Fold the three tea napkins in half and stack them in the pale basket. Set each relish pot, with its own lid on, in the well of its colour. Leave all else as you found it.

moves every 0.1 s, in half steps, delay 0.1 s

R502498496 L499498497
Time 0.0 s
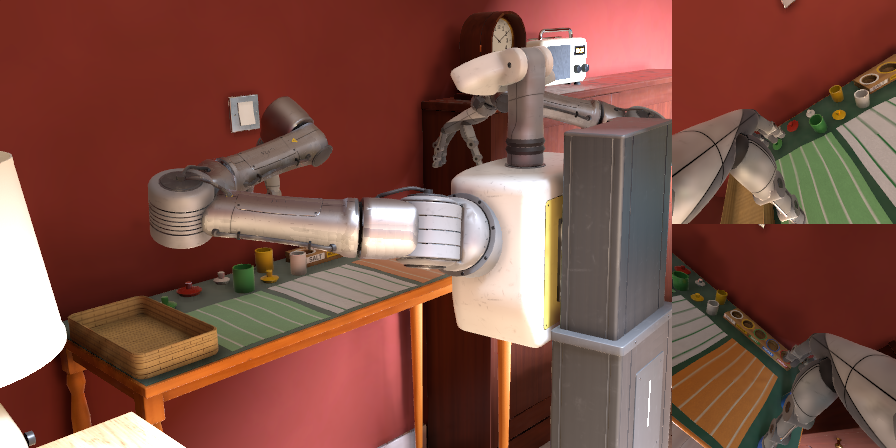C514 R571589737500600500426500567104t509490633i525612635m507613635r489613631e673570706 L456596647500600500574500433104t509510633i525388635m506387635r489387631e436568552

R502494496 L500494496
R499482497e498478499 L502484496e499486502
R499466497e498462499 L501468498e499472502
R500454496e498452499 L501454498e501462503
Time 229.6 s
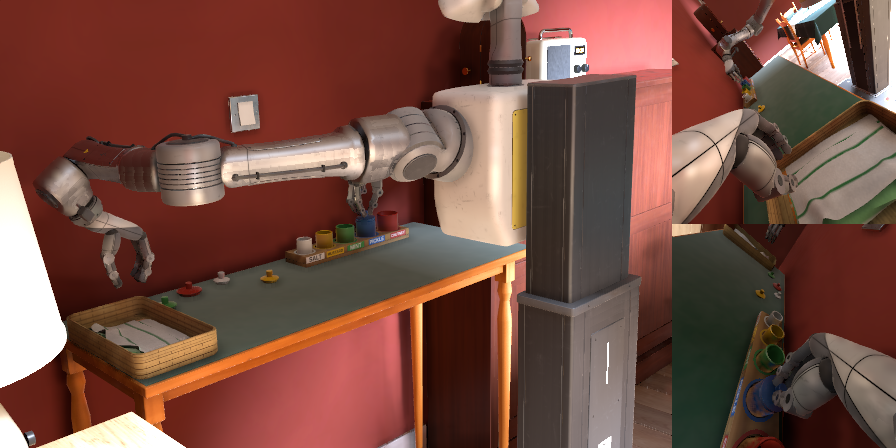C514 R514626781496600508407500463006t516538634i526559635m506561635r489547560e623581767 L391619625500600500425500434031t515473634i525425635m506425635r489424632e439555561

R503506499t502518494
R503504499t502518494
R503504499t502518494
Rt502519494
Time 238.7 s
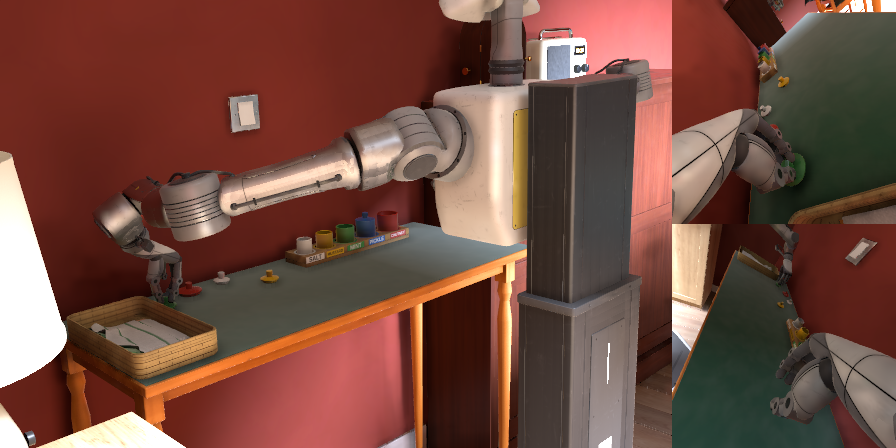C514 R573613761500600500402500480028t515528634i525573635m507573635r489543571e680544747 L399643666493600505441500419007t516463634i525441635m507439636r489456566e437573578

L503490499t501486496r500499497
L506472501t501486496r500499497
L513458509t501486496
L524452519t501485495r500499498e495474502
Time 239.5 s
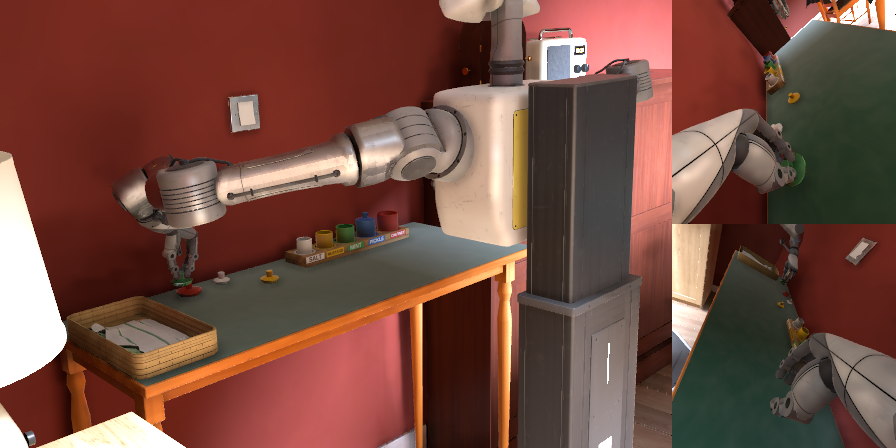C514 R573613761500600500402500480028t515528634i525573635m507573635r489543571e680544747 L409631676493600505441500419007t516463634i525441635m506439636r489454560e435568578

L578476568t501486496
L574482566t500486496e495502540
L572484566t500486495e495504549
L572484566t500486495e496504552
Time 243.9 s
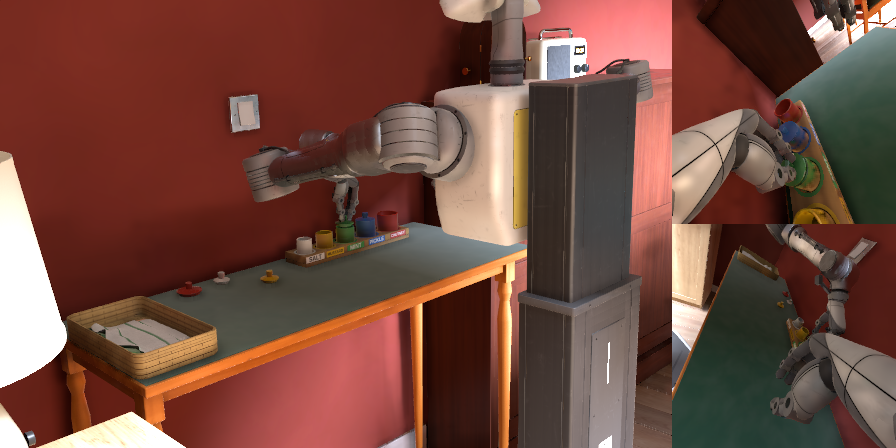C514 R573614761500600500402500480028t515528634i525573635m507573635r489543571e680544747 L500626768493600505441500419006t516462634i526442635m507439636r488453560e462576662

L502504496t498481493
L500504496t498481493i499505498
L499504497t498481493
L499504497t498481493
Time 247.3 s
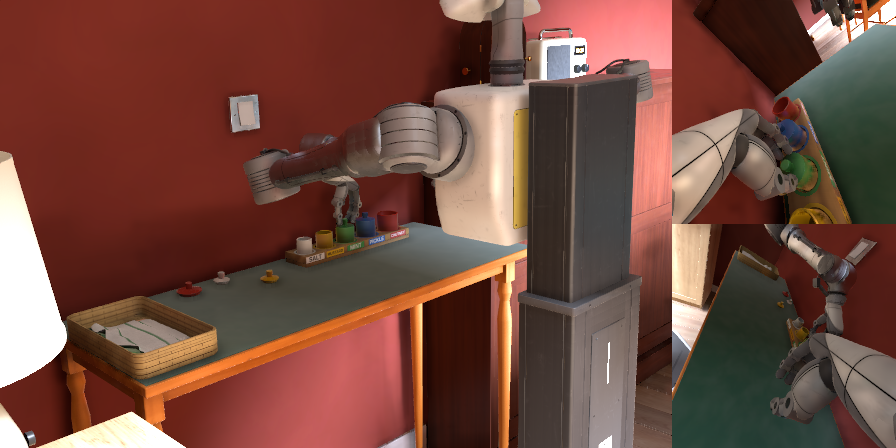C514 R573614761500600500402500480028t515528634i525573635m507573635r489543571e680544747 L500627768493600505441500419030t515472634i526427635m507426635r489457571e462577662

L469464455t500501500i500499500m500499500
L454478436
L444494425
L439506420
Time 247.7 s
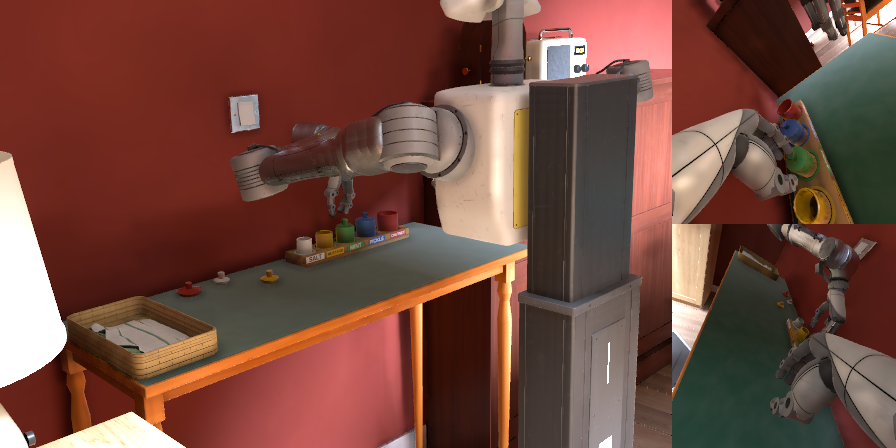C514 R573614761500600500402500480028t515528634i525573635m507573635r489543571e680544747 L494620760493600506441500419031t515473634i526426635m507426635r489457571e455575655

L439510420
L440512418
L440514418e462500420
L439518417e466498420
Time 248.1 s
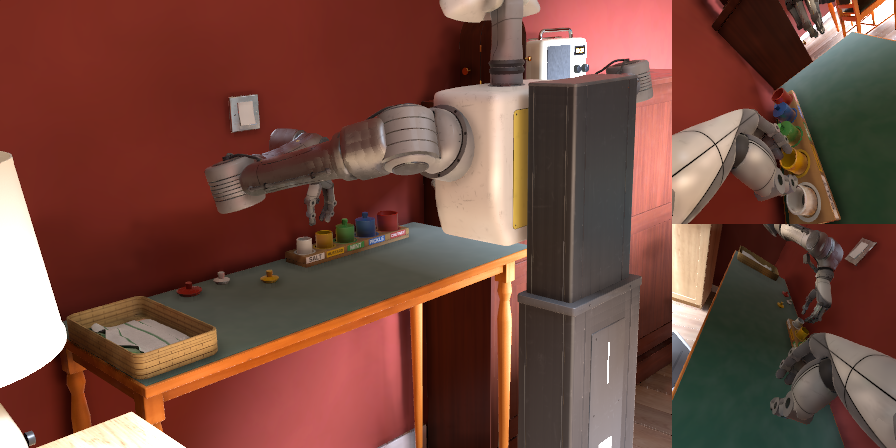C514 R573614761500600500402500480028t515528634i525573635m507573635r489543571e680544747 L482622744493600506441500419031t515473634i526426635m507425635r489457571e445577637

L440520418e471498420
L443520417
L445522418
L445528418
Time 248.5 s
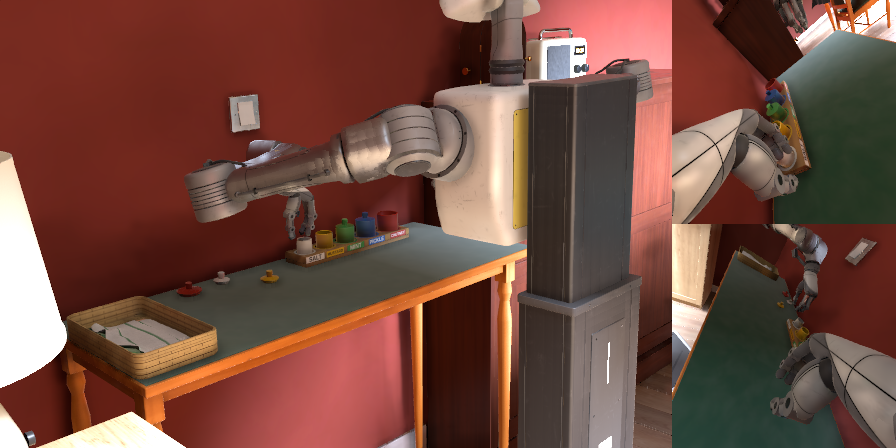C514 R573614761500600500402500480028t515528634i525573635m507573635r489543571e680544747 L469626727493600506441500419031t515473634i526426635m507425635r489457571e438576619

L447532424
L453532438
L458530454
L468526470
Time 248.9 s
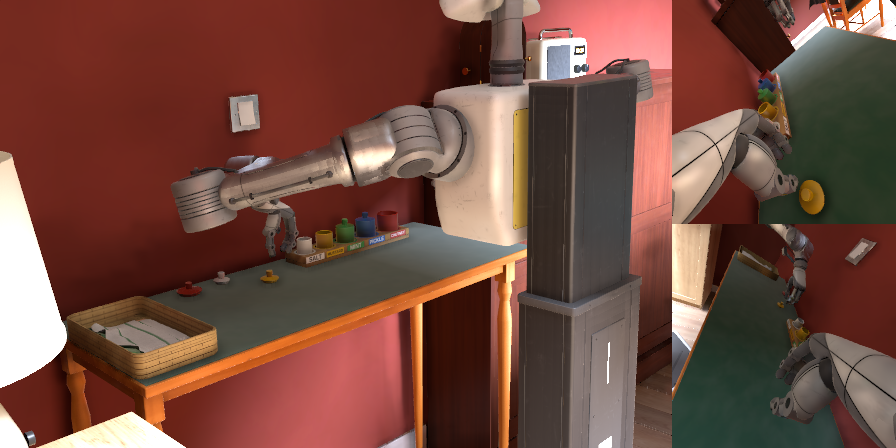C514 R573613761500600500402500480028t515528634i525573635m507573635r489543571e680544747 L458632711493600506441500419031t515473634i526426635m507425635r489457571e436577603

L478522482
L489512490
hold
hold
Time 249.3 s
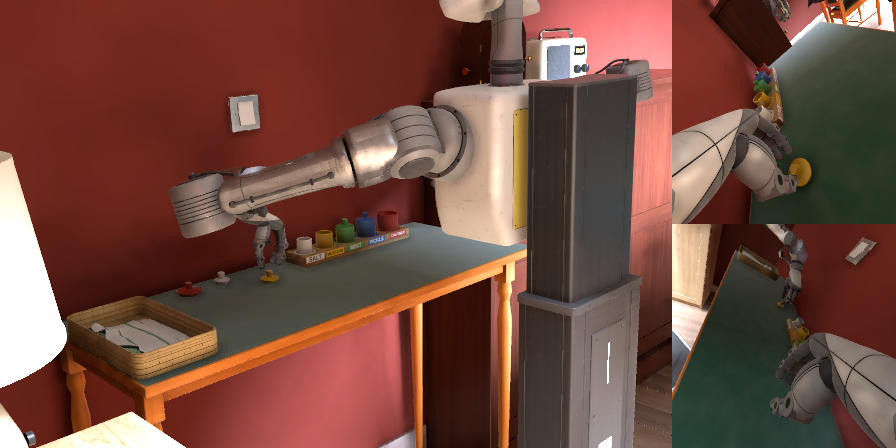C514 R573614761500600500402500480028t515528634i525573635m507573635r489543571e680544747 L453637707493600505441500419031t515473634i526426635m507425635r489457571e436578598

L501498498
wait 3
L501500498
hold
hold
L501498498
hold
L501504498
L501514498
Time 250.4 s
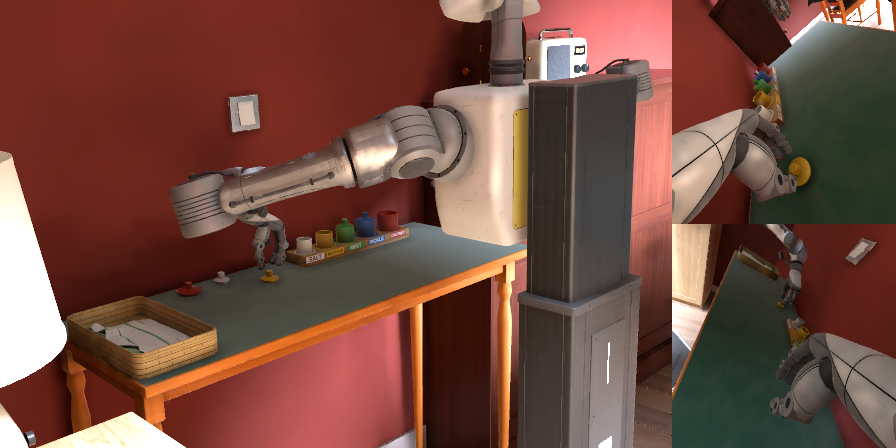C514 R573614761500600500402500480028t515528634i525573635m507573635r489543571e680544747 L453637707493600505441500419031t515473634i526426635m507425635r489457571e436578599

L501524498
L501526498
L501520498
hold
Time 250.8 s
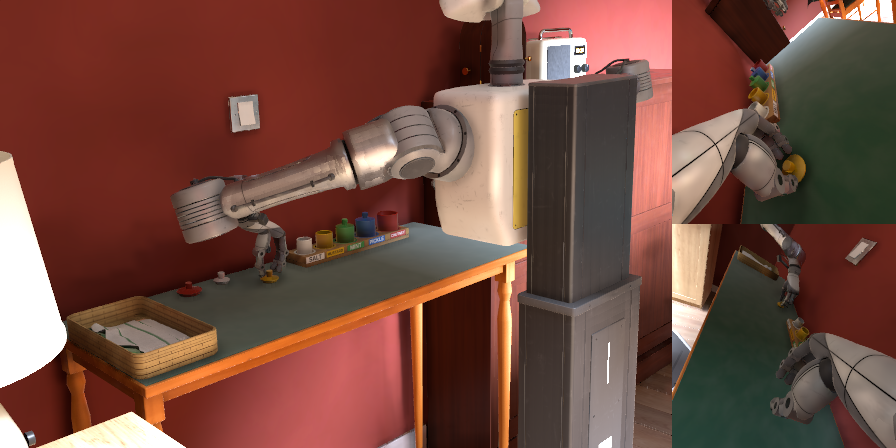C514 R573614761500600500402500480028t515528634i525573635m507573635r489543571e680544747 L453643707493600505441500419031t515473634i526426635m507425635r489457571e437580599

hold
Lt500498500i500502500m500502500
Lt501495500i500505500m500505500
Lt501495500i500505500m500505500
Lt501495500i500506500m500505500
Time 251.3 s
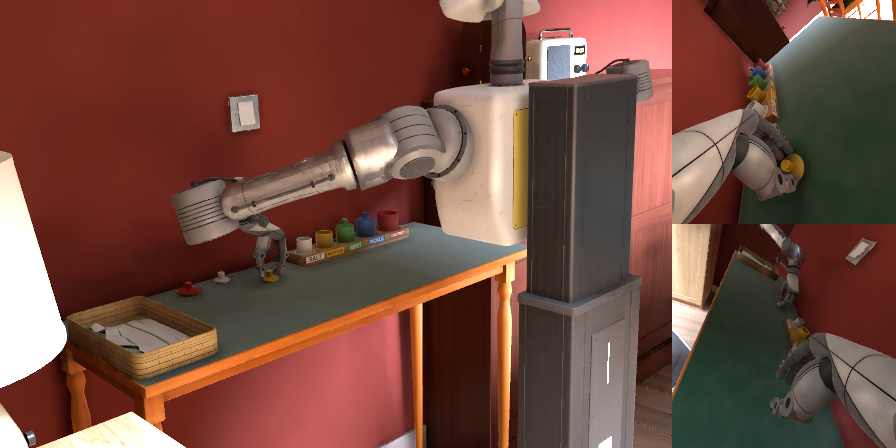C514 R573614761500600500402500480028t515528634i525573635m507573635r489543571e680544747 L453643707493600505441500419027t515471634i526428636m507427635r489457571e437581599

Lt501496500i500506500m500505500
Lt501496500i500506500m500505500
Lt501496500i500506500m500505500
Lt501496500i500506500m500505500
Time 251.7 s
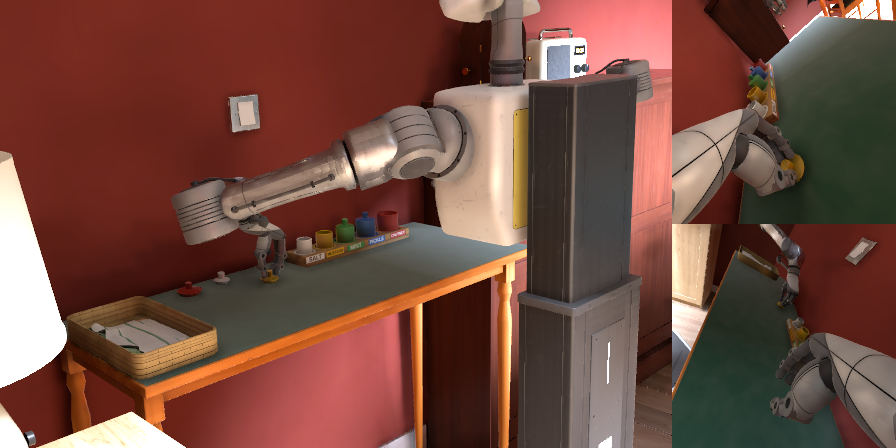C514 R573614761500600500402500480028t515528634i525573635m507573635r489543571e680544747 L453643707493600505441500419015t516465634i526435636m507434635r489457571e437581599

Lt501496500i500506500m500505500
Lt500501500i499506500m500500499
Lt501495499i499503499m500503499
Lt501487496i498505498m499506497r500500498
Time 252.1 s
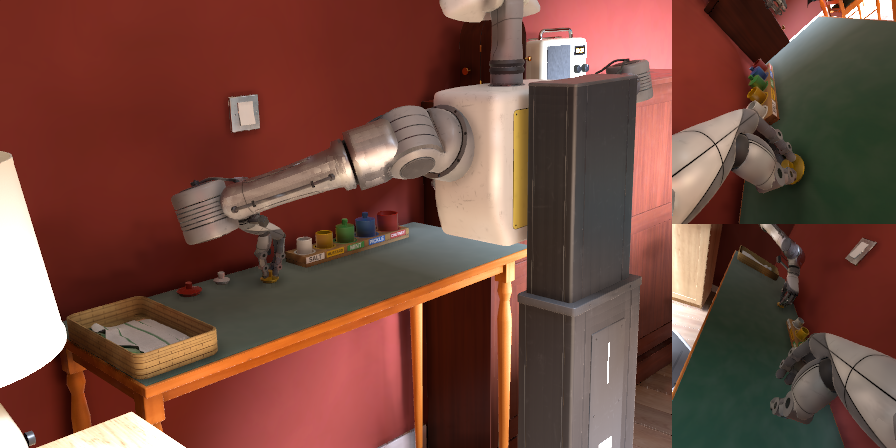C514 R573614761500600500402500480028t515528634i525573635m507573635r489543571e680544747 L453643707493600505441500419009t516464635i526441636m507437636r489457571e437581599

Lt502483495i498505497m499508497r500500497
Lt502484495r500500497
Lt501484495i499507497m500508497r500500497
Lt501485495r500500497
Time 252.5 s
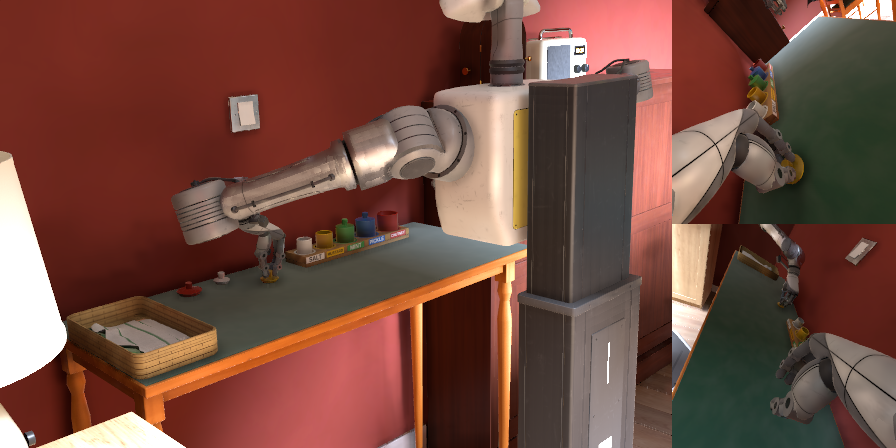C514 R573614761500600500402500480028t515528634i525573635m507573635r489543571e680544747 L453643707493600505441500419007t516462634i525441636m506438635r489456568e437581599

Lt501485495r500500497
Lt501485495r500499497
Lt501485495r500499497
L501496498t501485495r500499497
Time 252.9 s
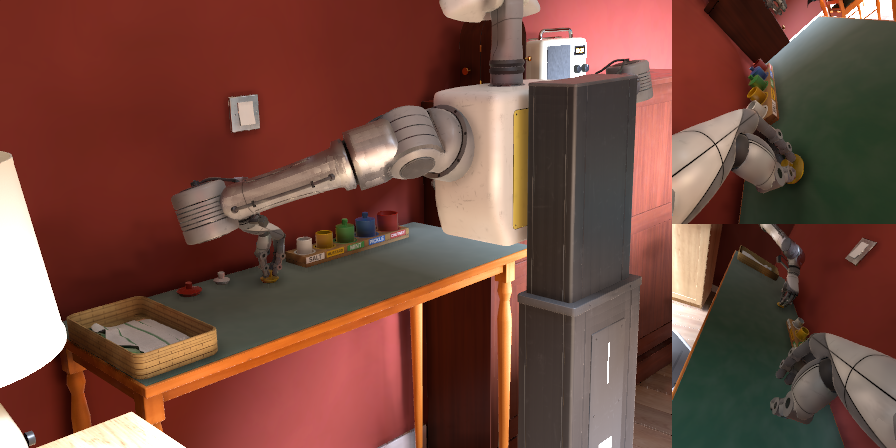C514 R573614761500600500402500480028t515528634i525573635m507573635r489543571e680544747 L453643707493600505441500419006t516462634i526442635m507438636r489456565e437581599

L503486499t501485495r500499497
L504472502t501486495
L505458507t501486495m499509496r500499499
L513450513t501486496r500499499
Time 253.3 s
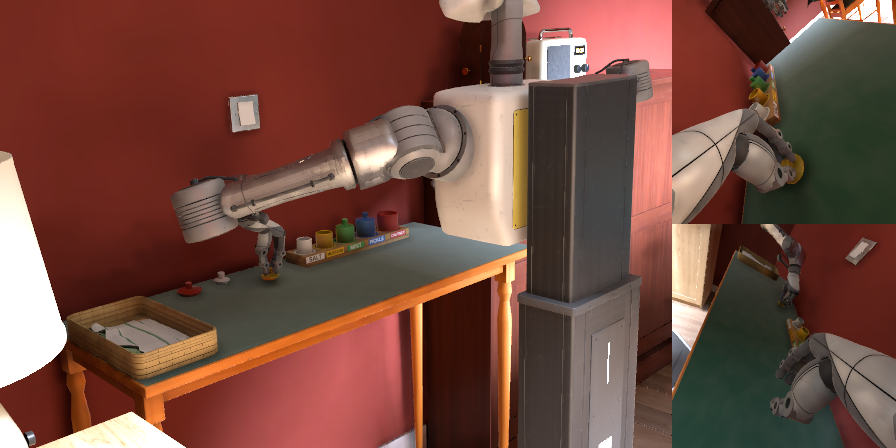C514 R573614761500600500402500480028t515528634i525573635m507573635r489543571e680544747 L454640707493600505441500419006t517462634i526442635m507438636r489455561e436580599

L526450529t501486496
L539452542t501486496
L545456552t501486495
L551464559t500486495e508492569
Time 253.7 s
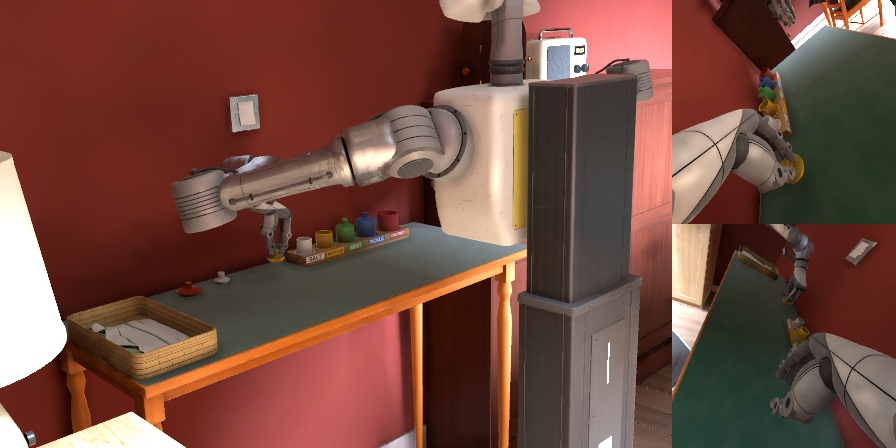C514 R573613761500600500402500480028t515528634i525573635m507573635r489543571e680544747 L459630713493600505441500419006t517462634i526442635m506438636r489454560e436576605

L549474558t500486495e511494571
L544480558t500486496
L542486559t500486496
L540488563t500486496
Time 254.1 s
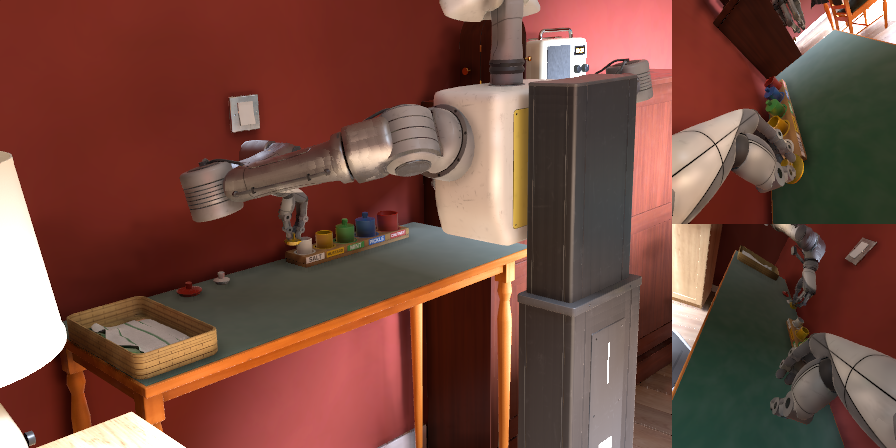C514 R573614761500600500402500480028t515528634i525573635m507573635r489543571e680544747 L469625727493600505441499419006t517462634i526442635m506438636r489454560e438575619

L539490565t500485495
L539490565t500483494i498507497m500510495
L539492565t501481493i498508497m500511495
L539496560t501480492m500512494
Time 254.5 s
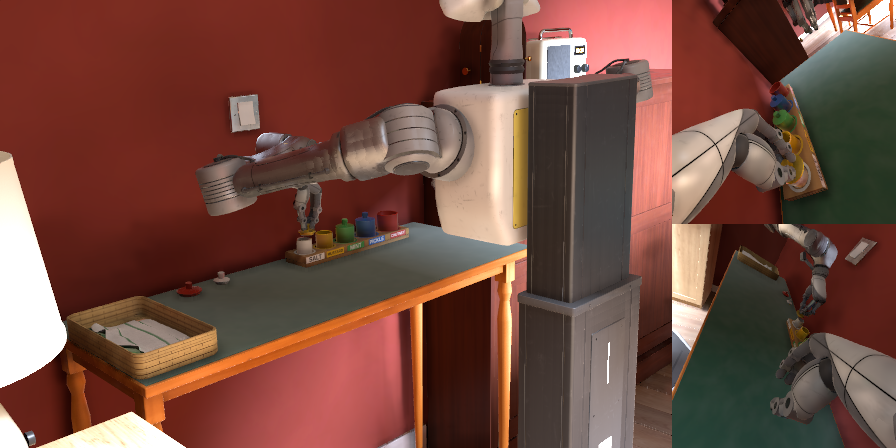C514 R573614761500600500402500480028t515528634i525573635m507573635r489543571e680544747 L477623741493600504441499419005t517461634i526442635m507438636r489454560e443576634

L536502552t500480492m499512494
L530506542t500481493i497508497
L522506531t500481493
L515506519t500481493
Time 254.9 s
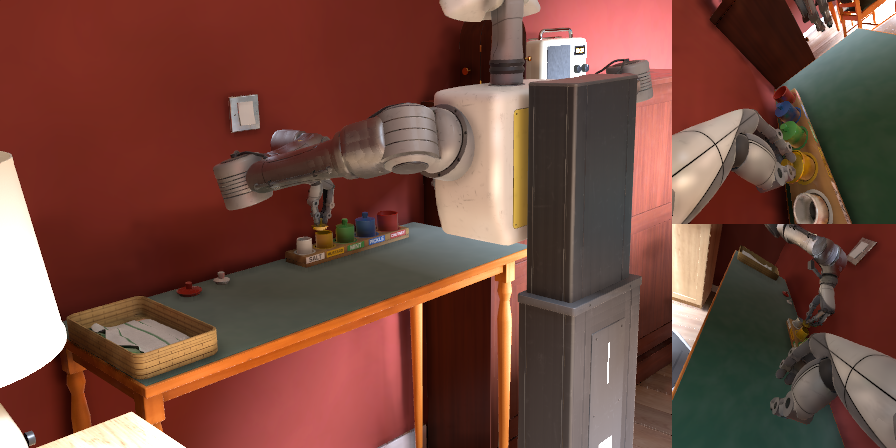C514 R573614761500600500402500480028t515528634i525573635m507573635r489543571e680544747 L484623753493600504441499419005t517461634i526442635m507438636r489454560e450576647

L507504508t500484494i498507497m500511495
L502500501t499487496i499506498m500509496
Lt499487496
Lt499486496
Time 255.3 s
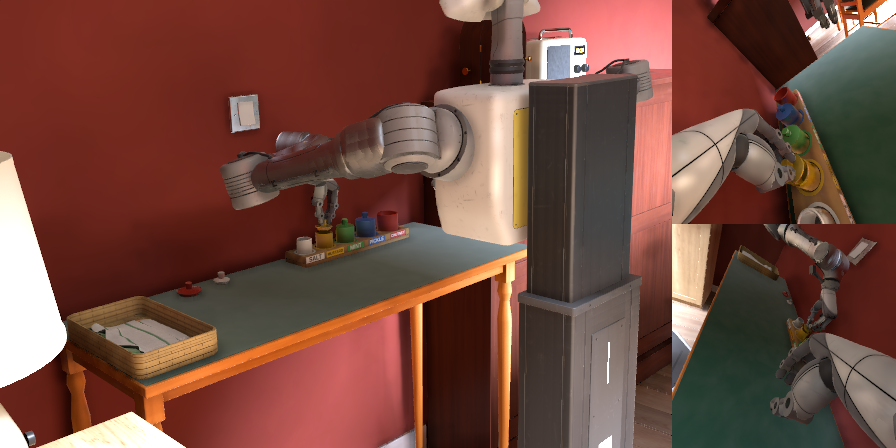C514 R573614761500600500402500480028t515528634i525573635m507573635r489543571e680544747 L487625756493600505441500419006t517462634i526442635m507438636r489454560e452577650

Lt499486495i498505498
Lt499486495
Lt499486495
Lt499486495
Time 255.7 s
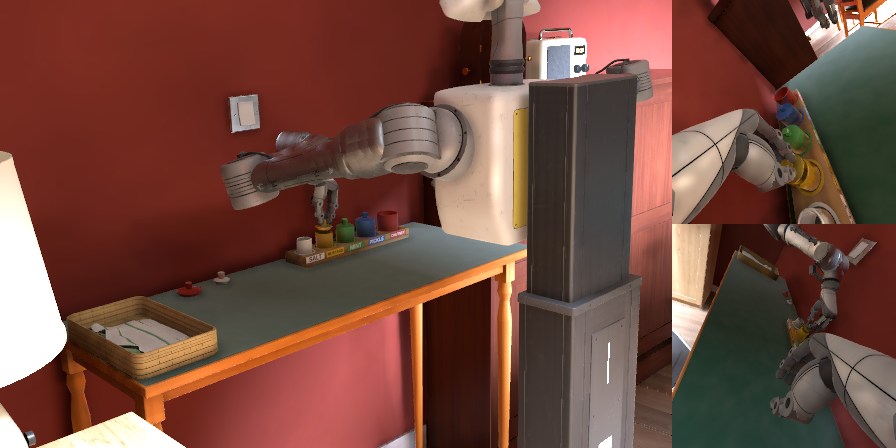C514 R573614761500600500402500480028t515528634i525573635m507573635r489543571e680544747 L487625756493600505441500419006t517462634i526442635m507438636r489454560e452577650

Lt499486495
Lt499486495
Lt499486496
Lt499486496
L500498496t499486496
L498500495t499486495
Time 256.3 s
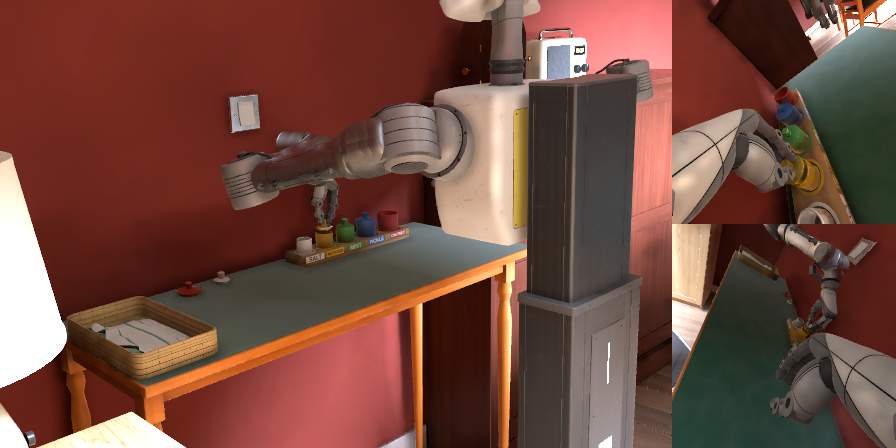C514 R573614761500600500402500480028t515528634i525573635m507573635r489543571e680544747 L486625756493600505441500419006t516462634i526442635m507438636r489454560e452577650

L497504496t499486495
L499504497t498486495
L500504496t498486495
L500504496t498486495
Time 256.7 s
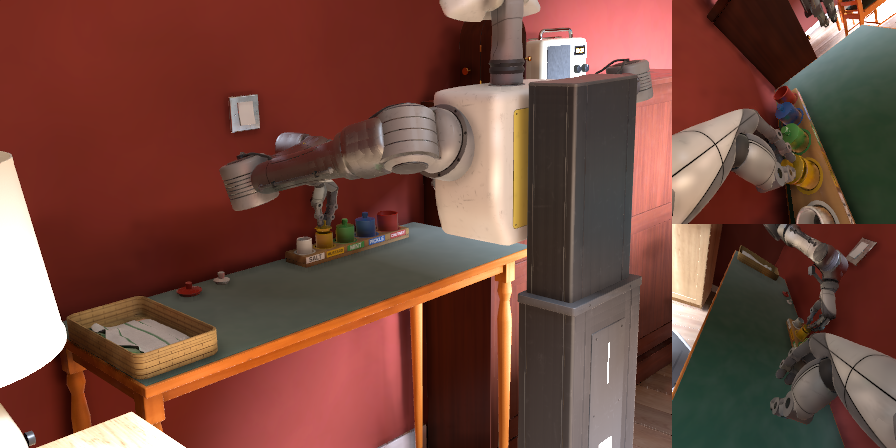C514 R573614761500600500402500480028t515528634i525573635m507573635r489543571e680544747 L486626756493600505441500419006t517462634i526442635m507438636r489454560e452578649

L499504497t498486495
L501504498t498486495
L501504498t498486496
L502504496t498486496
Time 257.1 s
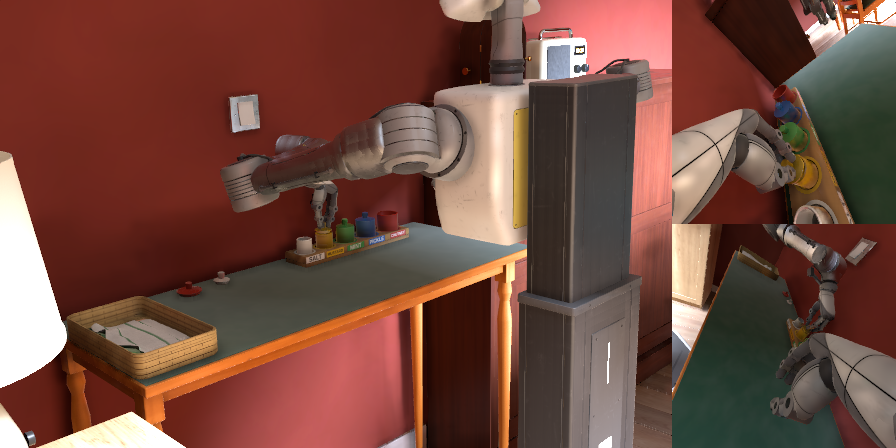C514 R573614761500600500402500480028t515528634i525573635m507573635r489543571e680544747 L486627756493600505441500419006t517462634i526442635m507438636r489454560e452578649

L500504496t498486496
L499504497t498486495
L499504497t498486495i499505498
L501504498t498486495
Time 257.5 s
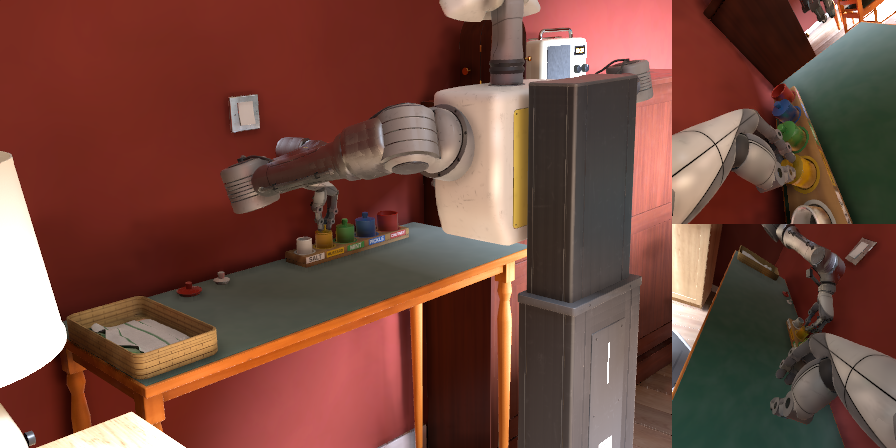C514 R573614761500600500402500480028t515528634i525573635m507573635r489543571e680544747 L486628756493600505441500419006t516462634i526442635m507438636r489454560e452579649

L501504498t498486495
Lt498483494m499510495
L499498497t498480493i498506498m499511495
Lt498479493
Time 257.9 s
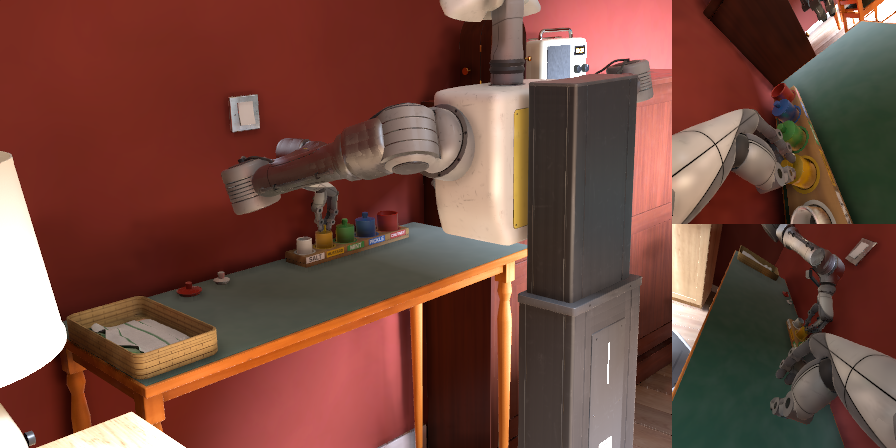C514 R573613761500600500402500480028t515528634i525573635m507573635r489543571e680544747 L486629756493600505441500419006t516462634i526443635m507438635r489454560e452579649

Lt498480493
Lt498480492i498507497m500512494
Lt498481493
Lt498481492
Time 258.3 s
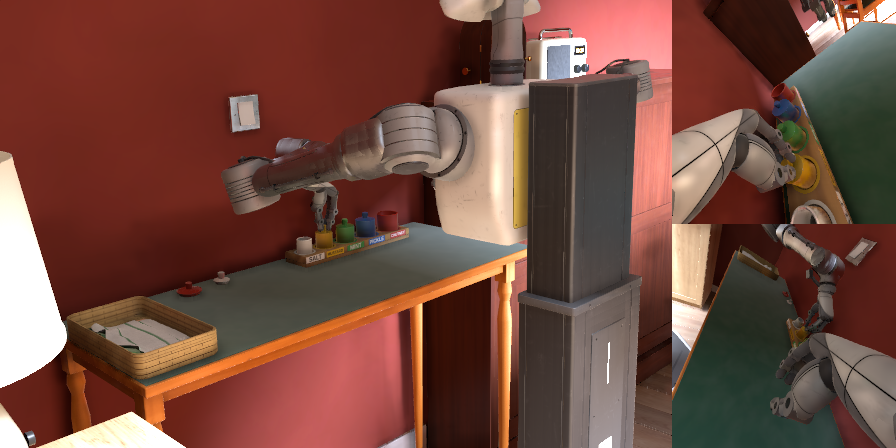C514 R573614761500600500402500480028t515528634i525573635m507573635r489543571e680544747 L486629756493600505441500419005t517461634i526442635m506438635r489454560e452579649

Lt498482494i498506498m500511495
Lt499492498i499503499m500505498
Lt500499500i500499500m499500500
Lt500500499m499499500
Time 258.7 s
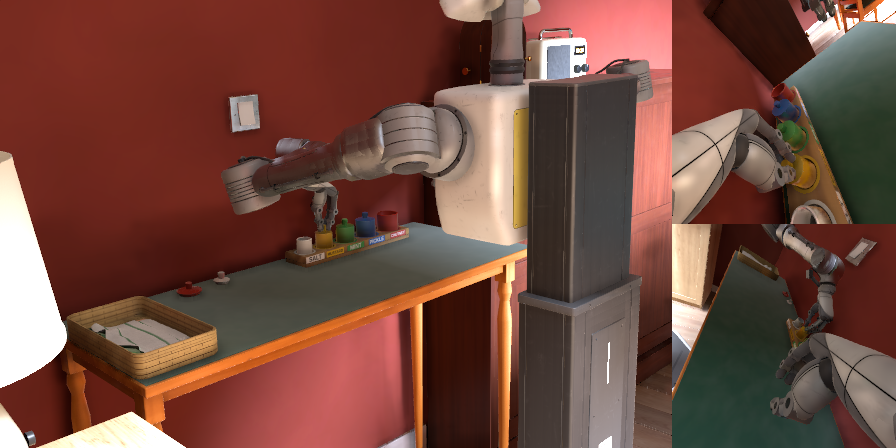C514 R573614761500600500402500480028t515528634i525573635m507573635r489543571e680544747 L486629756493600505441500419007t516463635i526442635m507438636r489454560e452579649

Lt500500499i500499500m500499500
Lt500501500i500499500m500499500
Lt500501500i500498500m500498500
Lt499505500i500492500m500495499r500501502
Lt499508500i500485500m501491499r500501505
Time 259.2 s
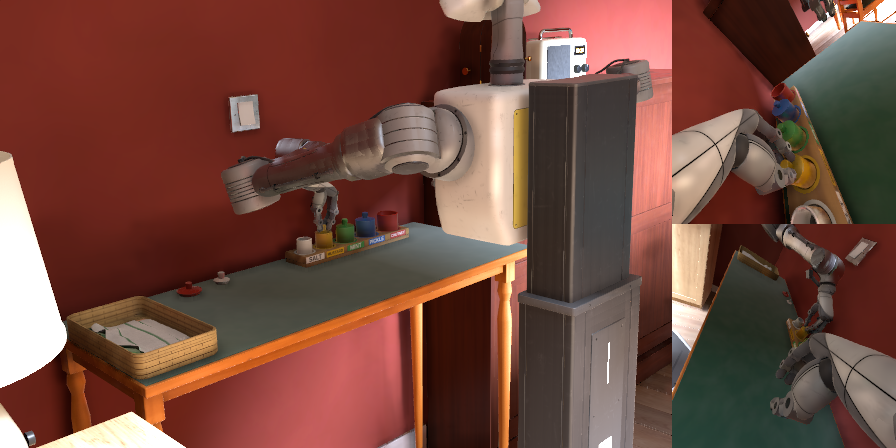C514 R573614761500600500402500480028t515528634i525573635m507573635r489543571e680544747 L486629756493600505441500419011t516464634i526440635m506435636r489454560e452579649

L502498496r500501506
Li500493500r500501506
Lt500501500i500499500r500501505
Lr500501505
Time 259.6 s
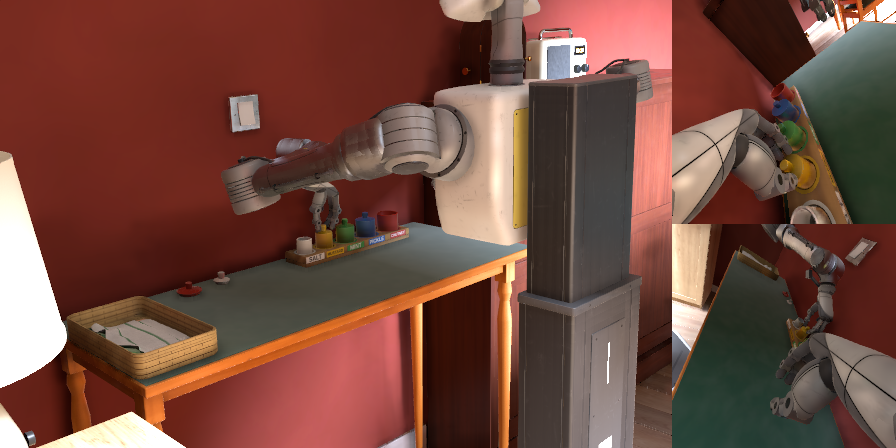C514 R573614761500600500402500480028t515528634i525573635m507573635r489543571e680544747 L486629756493600505441500419029t515472634i526426635m507427635r489455566e452579649

L499498497r500501503
hold
hold
L499480497
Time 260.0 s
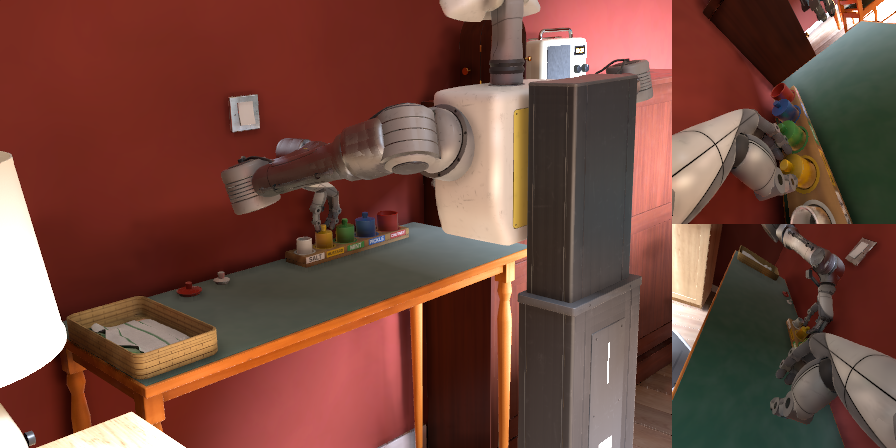C514 R573614761500600500402500480028t515528634i525573635m507573635r489543571e680544747 L486629756493600505441500419029t515472634i526426635m507427635r489457571e452579649

L496464494
L483456476
L467464454t500501500i500499500m500499500
L449480441502506501500
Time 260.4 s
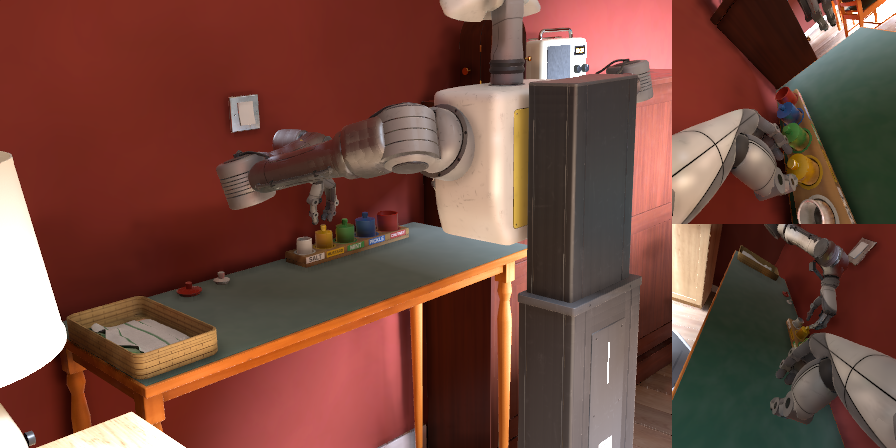C514 R573614761500600500402500480028t515528634i525573635m507573635r489543571e680544747 L484622753493600505441500419029t515472634i526426635m507426635r489457571e450576647

L434498435504512502500
L426510434504518504500
L423516434505522507500
L422518436505522507500
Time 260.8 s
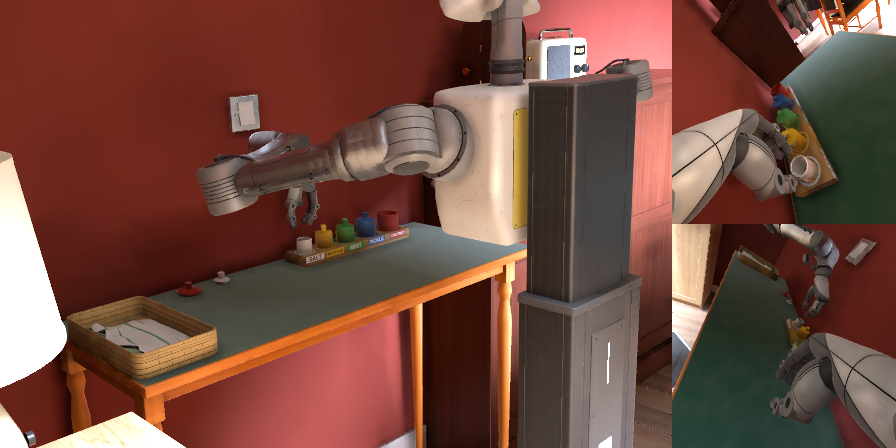C514 R573614761500600500402500480028t515528634i525573635m507573635r489543571e680544747 L470622740491599510433501426031t515473634i526425635m507426635r489457571e443576634

L422518436504518504500
L421518435502510501500
L419518439e485494450
L418518441
